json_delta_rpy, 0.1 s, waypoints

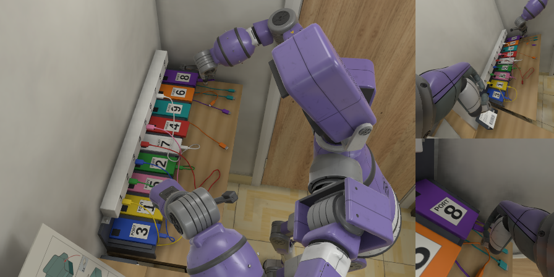R 454 -497 909, 0 4 -100, 2 -100 -4, 0, tips 15 38 106, 19 52 109, 7 45 63, -10 43 55. L 391 234 1263, 0 0 -100, -71 70 0, 5, tips 17 -32 106, 18 -62 108, 6 -43 74, -10 -41 66. Base. Camera 257 595 2078, 10 -57 -82, -98 -17 0

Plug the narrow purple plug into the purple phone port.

{"right": {"position": {"x": 0.0, "y": -0.3, "z": -0.2}, "rotation": {"roll": 0.1, "pitch": -0.1, "yaw": 0.0}, "thumb": {"thumb_x": 4.9, "thumb_y": 15.0, "thumb_z": -8.7}, "index": {"index_x": 3.9, "index_y": -14.3, "index_z": -10.6}, "middle": {"middle_x": 0.0, "middle_y": 0.1, "middle_z": 0.0}, "ring": {"ring_x": 0.0, "ring_y": 0.0, "ring_z": -0.1}}, "left": {"position": {"x": 0.5, "y": -1.0, "z": 0.1}, "rotation": {"roll": 0.2, "pitch": 0.1, "yaw": 0.7}, "grip": 0.06, "thumb": {"thumb_x": 0.5, "thumb_y": 0.1, "thumb_z": 0.8}, "middle": {"middle_x": -0.1, "middle_y": -0.2, "middle_z": -0.7}, "ring": {"ring_x": 0.0, "ring_y": 0.0, "ring_z": 0.1}}, "base": {"forward": 0.4, "left": 0.0, "turn_left": 0.1}}
